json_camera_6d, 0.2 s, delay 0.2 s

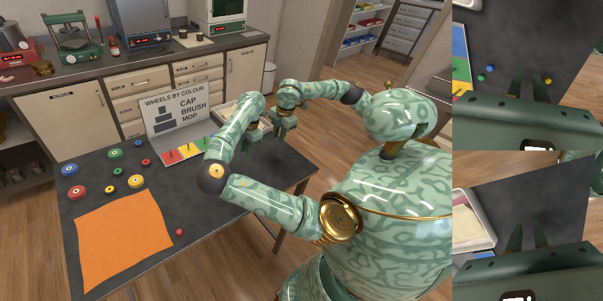R 217 -56 940, -2 72 69, 56 58 -59, 22. L 74 2 869, -3 73 68, 55 58 -60, 22. Base. Camera 691, 2 -73 -68
{"right": {"position": [0.217, -0.056, 0.940], "rotation": [0.830, -0.372, 0.415, 0.557, 0.583, -0.592], "gripper": 0.022}, "left": {"position": [0.074, 0.002, 0.869], "rotation": [0.835, -0.357, 0.419, 0.549, 0.580, -0.601], "gripper": 0.022}, "base": [0.000, 0.000, 0.000]}

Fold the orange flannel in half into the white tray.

{"right": {"position": [0.217, -0.056, 0.940], "rotation": [0.830, -0.373, 0.414, 0.557, 0.583, -0.591], "gripper": 0.022}, "left": {"position": [0.074, 0.002, 0.869], "rotation": [0.835, -0.357, 0.418, 0.549, 0.581, -0.601], "gripper": 0.022}, "base": [-0.002, 0.065, 0.000]}
